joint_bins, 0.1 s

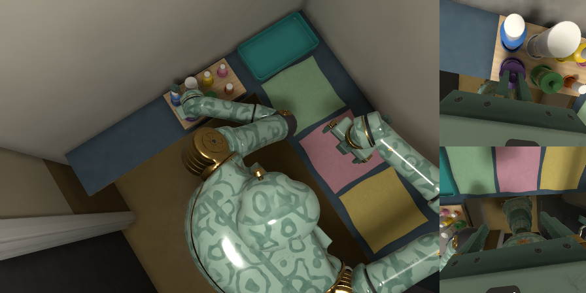R joints 119 12 -100 106 -95 95 -119, 348 5 412, 0 0 -100, 0 -100 0, 110. L joints 59 -19 120 133 122 93 106, 140 454 103, 3 21 -98, 98 -18 -1, 16. Torso joints 448. Base. Camera -31 123 1472, 11 11 -99, 73 -68 1

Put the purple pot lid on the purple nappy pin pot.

128 128 128 128 128 128 128 255 129 128 129 129 128 127 127 1 127 128 128 128
